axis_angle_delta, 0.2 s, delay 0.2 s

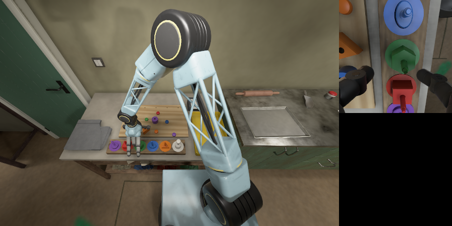R 430 419 128, 0 0 -100, -100 6 0, 68, tips 0 -47 176, 30 123 158, 0 45 178, -30 123 158. Base. Camera 15 203 925, 62 0 -78, 0 -100 0

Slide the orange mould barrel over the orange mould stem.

position: 8.9 -1.7 0.5; rotation: 0.00 0.00 -1.00 9.6; gripper: 6.9; thumb: 0.0 -0.1 0.0; index: 0.0 0.1 -0.1; middle: 0.0 0.1 0.0; ring: 0.0 0.2 -0.2
base: 0.0 0.0 0.0
